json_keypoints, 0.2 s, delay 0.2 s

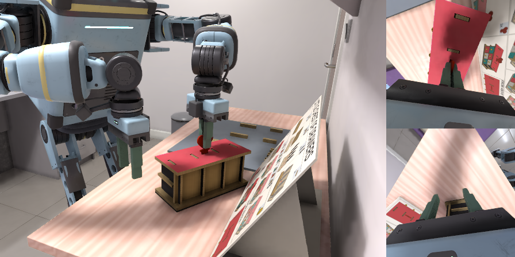R 530 -202 123, 3 0 -100, -98 18 -3, 57. L 566 5 136, 0 0 -100, 98 -18 0, 3. Base. Camera 1037 -539 426, -65 68 -33, 72 70 3
{"right": {"points": [526.1, -201.2, 242.7, 567.4, -208.7, 123.9, 491.6, -194.8, 121.6]}, "left": {"points": [566.0, 4.2, 255.6, 577.9, 2.6, 135.7, 555.0, 6.7, 135.6]}, "base": [0.0, 0.0, 0.000]}

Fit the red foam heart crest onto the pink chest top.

{"left": {"points": [565.8, 4.5, 241.5, 576.2, 3.2, 121.5, 556.3, 6.7, 121.4]}}
